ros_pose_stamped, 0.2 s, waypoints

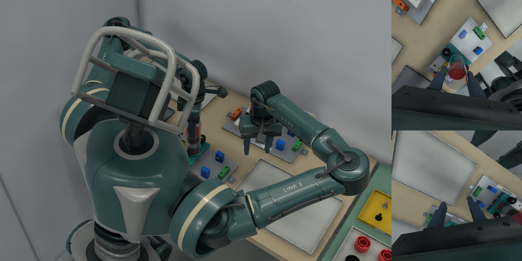R 379 -88 164, -1 0 -100, -78 62 0, 49. L 317 110 151, 0 -1 -100, -78 -63 0, 47. Base. Camera -390 -606 1192, 49 49 -72, 71 -70 1
right_pose: {position: {x: 0.3791, y: -0.0877, z: 0.1639}, orientation: {x: 0.435, y: -0.900, z: 0.000, w: 0.003}}
right_gripper: {position: 0.0490}
left_pose: {position: {x: 0.3173, y: 0.1101, z: 0.1507}, orientation: {x: 0.903, y: -0.429, z: 0.002, w: 0.003}}
left_gripper: {position: 0.0467}
base: {forward: 0.0000, left: 0.0000, turn_left: 0.000}

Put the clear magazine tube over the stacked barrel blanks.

right_pose: {position: {x: 0.3790, y: -0.0874, z: 0.1638}, orientation: {x: 0.435, y: -0.900, z: 0.000, w: 0.003}}
left_pose: {position: {x: 0.3173, y: 0.1101, z: 0.1497}, orientation: {x: 0.903, y: -0.429, z: 0.002, w: 0.003}}
left_gripper: {position: 0.0369}
base: {forward: 0.0000, left: -0.0001, turn_left: 0.000}
